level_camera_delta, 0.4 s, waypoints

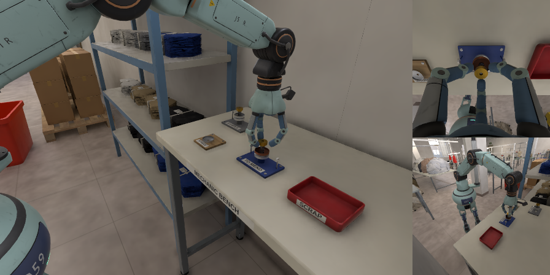R 151 309 578, -1 100 0, 6 0 -100, 33, tips 0 -25 146, 21 12 147, -21 12 146. Base. Camera 390, -1 46 89, 100 3 0

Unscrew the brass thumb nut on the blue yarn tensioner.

R500500500499599500494t500504500i496498500m503498500 B500500500
